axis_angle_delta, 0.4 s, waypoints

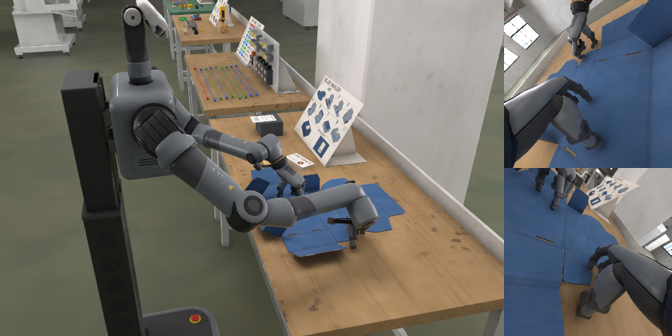R 649 -210 2, 5 10 -99, 42 90 12, 28, tips 17 16 107, 27 77 109, 6 44 75, -13 40 67. L 524 29 18, 1 -2 -100, -71 70 -2, 50, tips 15 2 123, 27 -85 126, 6 -44 68, -13 -42 61. Base. Camera 44 -1319 907, 21 86 -46, 97 -24 -1

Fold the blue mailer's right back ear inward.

right position: 0.0 0.7 -0.4; rotation: -0.36 0.06 -0.93 0.5; gripper: 2.8; thumb: 0.0 -0.1 0.0; index: 0.0 0.0 0.1; middle: 0.0 0.0 0.0; ring: 0.0 0.0 0.0
left position: 0.0 0.2 -1.2; rotation: -0.40 0.14 0.90 0.2; gripper: 3.5; thumb: 0.2 -0.7 0.1; index: 0.0 -0.2 0.0; middle: 0.0 0.0 0.1; ring: 0.0 0.1 0.0
base: 0.0 0.0 0.0
